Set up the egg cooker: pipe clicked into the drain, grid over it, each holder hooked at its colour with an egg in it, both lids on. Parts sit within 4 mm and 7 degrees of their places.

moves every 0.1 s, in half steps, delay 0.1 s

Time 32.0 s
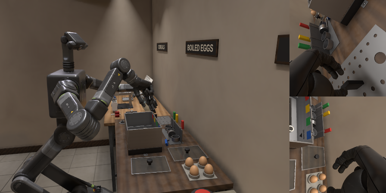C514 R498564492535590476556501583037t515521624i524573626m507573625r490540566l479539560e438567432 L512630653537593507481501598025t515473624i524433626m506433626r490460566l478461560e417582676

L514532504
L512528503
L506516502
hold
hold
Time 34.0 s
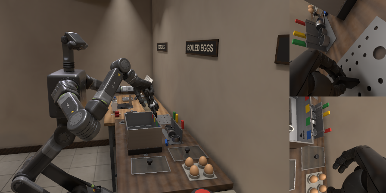C514 R498564492535590476556501583037t515521624i524573626m507573625r490540566l479539560e438567432 L515631654537593507481500598005t515465624i525445626m507443626r490460561l479460555e419582674

L488396476500486500500t502487496m499507497r500500497l500500498e482458528
L483384471500480500500e480456530
L479380461498476501500e483458526
L480382453498474501500r500499498l500499498e488458520
L478390444498470501500
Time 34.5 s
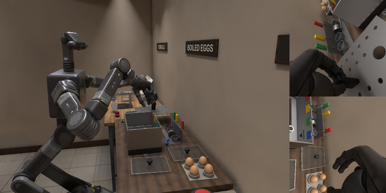C514 R498564492535590476556501583037t515521624i524573626m507573625r490540566l479539560e438567432 L511606646534593512465501594005t515465624i525445626m506444626r490460558l479460553e415573681

L476400436499466502500
L476424429499462502500r499499499l500499499
L475444423498460501500
L476466419498458501500
L479476418498458501500t503487496r500499499
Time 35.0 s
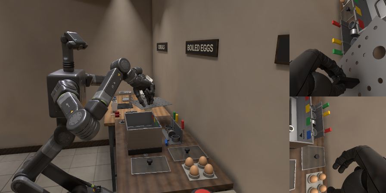C514 R498564492535590476556501583037t515521624i524573626m507573625r490540566l479539560e438567432 L505589630528594521439501579005t515465625i525445626m506444626r490458557l478458551e417567681

L479484416498458501500
L481488416498458501500
L480488414498458501500
L480488412497456503500
L481488410497458503500
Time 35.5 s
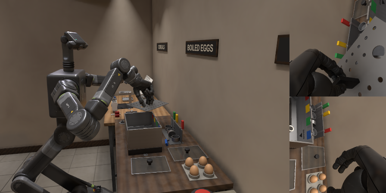C514 R498564492535590476556501583037t515521624i524573626m507573625r490540566l479539560e438567432 L500587610518594528416500554005t516465625i525445626m506444626r490458556l478458551e431568672

L481490410499458502500
L479490409499458502500e578490418
L479490409499458502500e576484409
L477490409498458501500e571468407
L478492405498458501500e566452402
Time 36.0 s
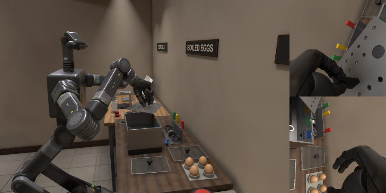C514 R498564492535590476556501583037t515521624i524573626m507573625r490540566l479539560e438567432 L495586589506595531402499522005t516465625i525445626m506444626r490458556l478458551e448565651

L477492403499458502500e561432398
L476494398499458504500e553422388
L476496396499460502500e542420383
L478500397498464501500e530426388
L481504416498478499500e517438407
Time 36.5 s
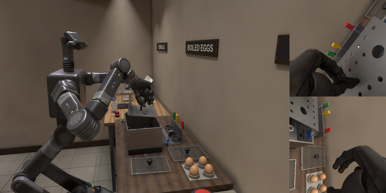C514 R498564492535590476556501583037t515521624i524573626m507573625r490540566l479539560e438567432 L489586564494595531401497489005t516465625i525445626m506444626r490458556l478458551e459548625

L485506442e507456436
L491500471498498499500e501476471
Le501492488
hold
L498496501t501487496i497509497r500499500
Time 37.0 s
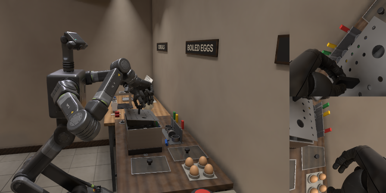C514 R498564492535590476556501583037t515521624i524573626m507573625r490540566l479539560e438567433 L487587556493595530401497484005t516465625i525445626m506444626r490458556l478458551e460543617

hold
L498504501500502500500e499496502
L501516502501504498500e498484499
L501524504501506496500e498480501
L499524504e498484499
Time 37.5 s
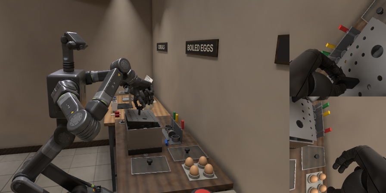C514 R498564492535590476556500583037t515521624i524573626m507573625r490540566l479539560e438567432 L488590556494595530401498487005t516465625i524445627m506444626r490457556l478458551e460540618

L498522501e499490496
L498518501500500500500e500492494
L501516504e499492496
L507512512
L508508515501500498500
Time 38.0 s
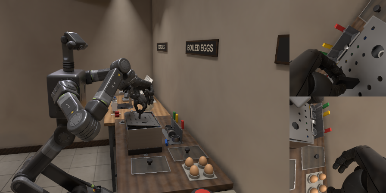C514 R498564492535590476556500583037t515521624i524573626m507573625r490540566l479539560e438567432 L488595557495595531401499488005t515465625i524445627m506444626r490457556l478458551e460539618

L502516509506500493500
L492522498509500488500
L485524488514500485500e507532467
L485522488512500487500e506542469
L489522493e505544483
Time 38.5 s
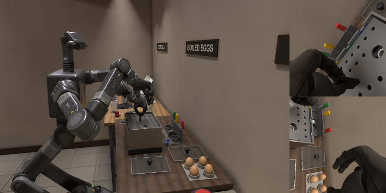C514 R498564492535590476556501583037t515521624i524573626m507573625r490540566l479539560e438567432 L488601556502593538401508488005t515465625i524445627m506444626r490457556l478458551e461544614

L496522499t500487496i499509497e502532492
L498524501e501524496
L498532501e501532498
L498546501e499558498
L498560501e497574497
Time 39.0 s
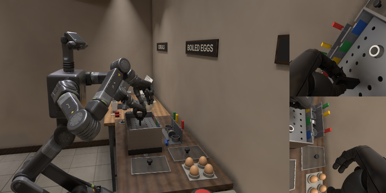C514 R498564492535590476556501583037t515521624i524573626m507573625r490540566l479539560e438567432 L487609556503592538401509488005t515465625i525445627m506444626r490457556l478458551e461553613

L498564499500500500500e492580498
L499558498e490570497
L497544497e490558497
L498526499e492536498
L498510501t502486495m500504498
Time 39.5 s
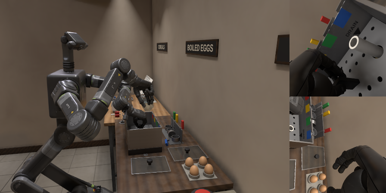C514 R498564491535591476556501583037t515521624i524573626m507573625r490540566l479539560e438567432 L487621556503592539401509488005t514466625i525446626m506445625r490457556l478458551e459568613

hold
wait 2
L498502501t501490497i498506498m500503499
Lt500496499i499502499m500501499
Lt500501500i500499500m500499500
Lt500501500i500499500m500499500
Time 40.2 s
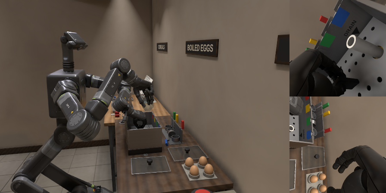C514 R498564492535590476556501583037t515521624i524573626m507573625r490540566l479539560e438567432 L487622556504592539401509488007t514466625i524445626m506444625r490457556l478458551e459569613

Lt500502500i500498500m500498500
Lt501502500i500498500m500498500
Lt501506500i500493500m500494500r500501501l500501501
Li500491499m500493500r500500503l500502504
Lt500502500i499493499r500501504l500501503
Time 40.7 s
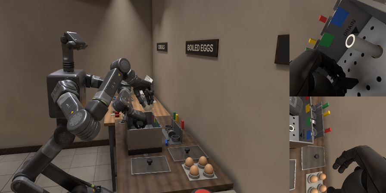C514 R498564492535590476556501583037t515521624i524573626m507573625r490540566l479539560e438567432 L487622556503592539401509488018t515472625i524439626m506438625r490458557l478459552e459569613

Lt500499500r500501503l501501506
Lr500503504l501501504
Lr500502504l501501504
L499494502i500501500
L499476502r500500502l500500502
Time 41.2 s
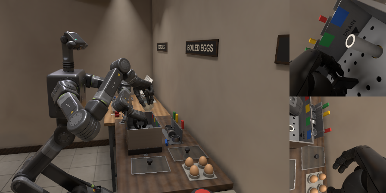C514 R498564492535590476556501583037t515521624i524573626m507573625r490540566l479539560e438567432 L487622556503592538401509488021t515471625i524435626m506436625r490460563l479461559e459569614

L499456504r500500502l500500501
L499430512493502502500r500500502e508444523
L499418527484504504500t500502500i500497500m500498500e508416548
L503408544473508507500t500504500i500495500m500495500e498398582
L505412557466510510500m500496500e483422609
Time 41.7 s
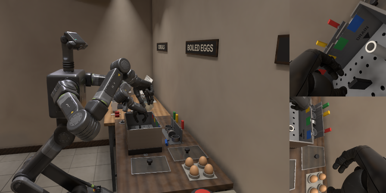C514 R498564491535590476556500583037t515521624i524573626m507573625r490540566l479539560e438567432 L488607560502595530401505490024t515473625i524434625m506434625r490460566l479461560e460555622

L509420565461510512500e469454624
R499500504t500497500i500502500m500503500 L511432565461512512500
R504508516i500503500 L512440561461512512500
R514520533 L513442557462512510500
R524538558 L513446557460510512500
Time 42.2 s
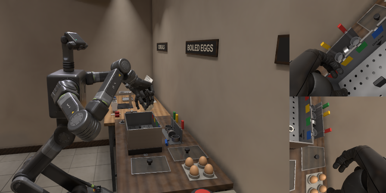C514 R500566494535591476556501583042t515518624i524575626m507575625r490540566l479539560e440569434 L491591573493600500400493500029t515475625i524431626m506431625r490460566l479461560e451550650

R532550575 L513446559460512512500
R535558586499492502500 L515446560460512512500
R538560589501486504500 L513446559462512510500
R538562591503480505500 L513446559462510510500
R538562589505478505500 L513446559462510510500
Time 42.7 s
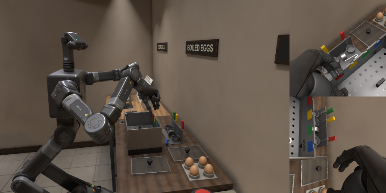C514 R509579513534592479550502587043t515518624i524576626m507575625r490540566l479539560e451577447 L494578585482594470402485513029t515475625i524431626m506431625r490460566l479461560e438553667

R538564589504474507500 L514442562460512512500
R541562588502472507500 L514442562461512512500
R540562590502472507500 L516438564462512510500
R541560588504472507500 L514440564466510510500e484500512
R539562585504474507500 L512446555475508508500e490492508
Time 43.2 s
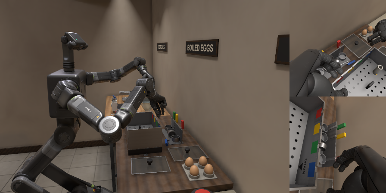C514 R519595535531594488530502595043t515518624i524576626m507575625r490540566l479539560e459585462 L498564599470578445405482527029t515475625i524431626m506431625r490460566l479461560e431556674

R537564585504474507500 L508456539486504505500
R535566586502474507500 L503474519
R535566586504476507500
R535566584503480505500 L498498499500500500500
R535568584503484503500
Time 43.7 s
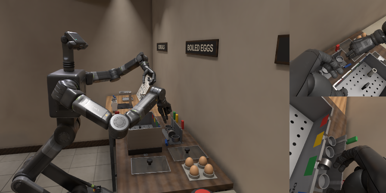C514 R529611556526596496510501600043t515518624i524576626m507575625r490540566l479539560e465588481 L500558605467574441406482530029t515475625i524431626m506431625r490460566l479461560e430554674

R532564581502490501500
R527560576
R521548562
R513534543
R507514519
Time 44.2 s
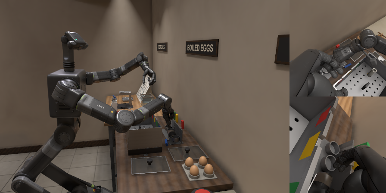C514 R535625573526597498505501600043t515518624i524576626m507575625r490540566l479539560e467589498 L500558605467574441406482530029t515475625i524431626m506431625r490460566l479461560e430554674

R503504505
hold
hold
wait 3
R497494495
hold
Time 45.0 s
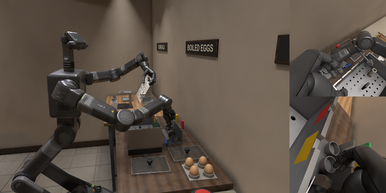C514 R536626574526596498505500600043t515518624i524576626m507575625r490540566l479539560e467589499 L500558605467574441406482530029t515475625i524431626m506431625r490460566l479461560e430554674

hold
hold
R501512498
R505526497
R507538498
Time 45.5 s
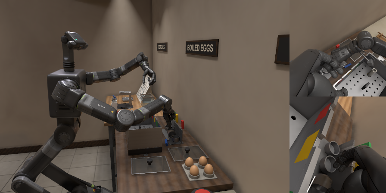C514 R536628573526597498505500600043t515518624i524576626m507575625r490540566l479539560e467589500 L500558605467574441406482530029t515475625i524431626m506431625r490460566l479461560e430554674

R509538498
R509536498
R507532496
R503518497
hold
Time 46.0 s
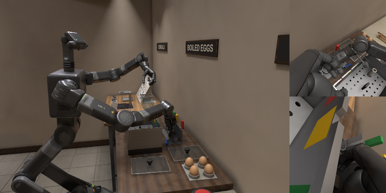C514 R538636573526597498505500600043t515518624i524576626m507575625r490540566l479539560e466591502 L500558605467574441406482530029t515475625i524431626m506431625r490460566l479461560e430554674

R501498498500500500500
Rt500503500i500497500m500497500
Rt500506500i500494500m500495500
Rm500495500
Rt500505500i500494500m500495500
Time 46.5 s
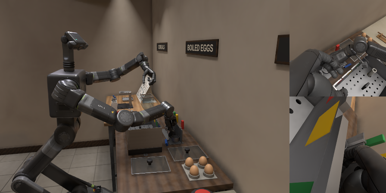C514 R539636573526597498505500600034t515523624i524571626m507571625r490540566l479539560e466591503 L500558605467574441406482530029t515475625i524431626m506431625r490460566l479461560e430554674

Rt500504500i500494500m500495500
Rt500504500i500494500m500495500
Rt500504500i500494500m500495500
Rt500504500i500494500m500495500
Rt500499500i500499500m500495500
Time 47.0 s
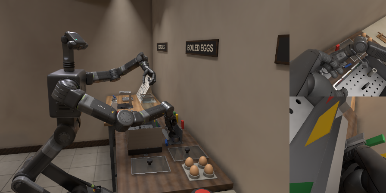C514 R539636573526597498505500600023t515526625i524564626m507565626r490540566l479539560e466591503 L500558605467574441406482530029t515475625i524431626m506431625r490460566l479461560e430554674

Rt500504499i499497499m500499499
Rt501510497i499496498m500498498r500501498l500500498
Rt501515496i499494498m499497498r500500497l501500497
Ri499494498m499495498
Rt500508498i499494498r500500497l501501497
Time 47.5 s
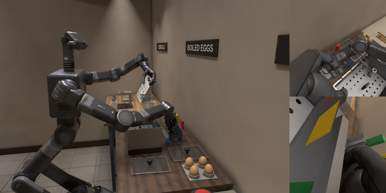C514 R539636573526597498505500600010t516536622i523560625m506561624r490540564l479539557e466591503 L500558605467574441406482530029t515475625i524431626m506431625r490460566l479461560e430554674

Ri499494498m500497499r500500497
Rt499499501i500495499m500499500l500500498
Rt499498502i500497500r500500497l500500498
Rt499499501l500500498
R498490499t500499501i500500501m500500501r500501497l500501498
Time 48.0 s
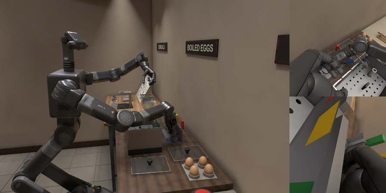C514 R539636573526597498505500600009t515534623i523558625m506559624r490540560l479540554e466591503 L500558605467574441406482530029t515475625i524431626m506431625r490460566l479461560e430554674

R498476499t500501500i500499500r500501499
R499458498i500498500m500499501r500502499
R499448498t500503499i500497499r500501500
R499438498m500498500l500500501
R498430499i500497499
